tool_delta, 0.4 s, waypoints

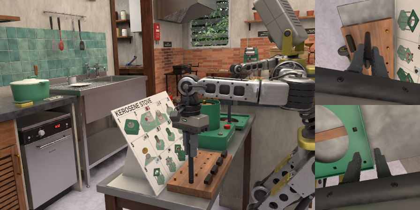R 468 340 1635, 0 100 0, 45 0 89, 26. L 91 314 796, 1 100 0, -66 1 76, 15. Base. Camera 1207, -1 20 98, 100 4 0

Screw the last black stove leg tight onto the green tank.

R500500500 L469513471500500482485
